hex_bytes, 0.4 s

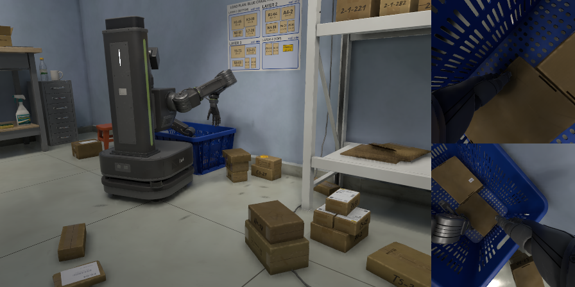R -58 326 2145, -46 71 -53, 46 70 54, 31, tips 57 74 73, 28 113 89, 5 121 93, -18 114 89, -40 97 77. L -162 610 2225, 50 71 50, 50 -70 51, 32, tips 58 -73 72, 28 -114 88, 5 -121 93, -18 -115 89, -40 -97 77. Base. Camera 673, -1 22 97, 100 3 0

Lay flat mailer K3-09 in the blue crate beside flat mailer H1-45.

8008008008008008009E28008008008008008008008008008008008008008008008149689688008008009DA8008008008008008008008008008008008007FA80D806800800800
